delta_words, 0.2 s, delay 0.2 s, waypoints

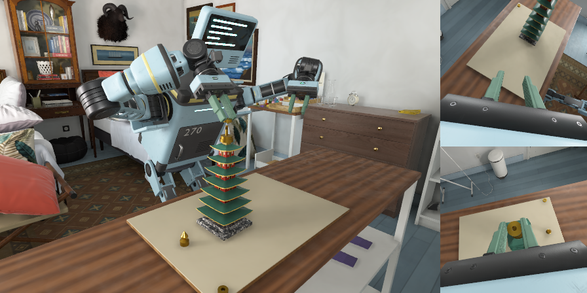R 21 135 732, 44 75 -50, -75 -2 -67, 26. L 290 163 1028, -32 74 -59, -88 0 47, 37. Base. Camera 477, 1 29 96, 100 -2 0

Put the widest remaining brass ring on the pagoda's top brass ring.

R left 1 down 4 near 1 tipaway 0 close 6 L right 0 tipaway 0 B500500500
